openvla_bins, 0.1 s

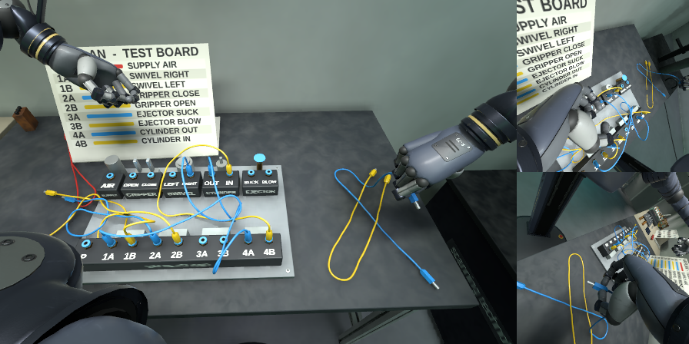R 271 40 464, -6 53 85, -93 27 -23, 1, tips 17 34 106, 19 56 108, 7 45 63, -10 41 57, -22 41 51. L -259 -131 483, 59 80 -11, -38 16 -91, 13, tips 17 -27 107, 17 -67 107, 7 -43 74, -10 -40 66, -21 -39 60. Base. Head 26 49. Camera 525, 0 -66 -75

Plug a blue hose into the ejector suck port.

111 116 132 147 122 133 0 128 129 127 128 127 127 128 128 128 128 128 128 128 128 128 128 128 128 128 128 128 36 128 128 128 128 128 128 128 128 128 128 128 128 128 128 128 128 128 128 128 128
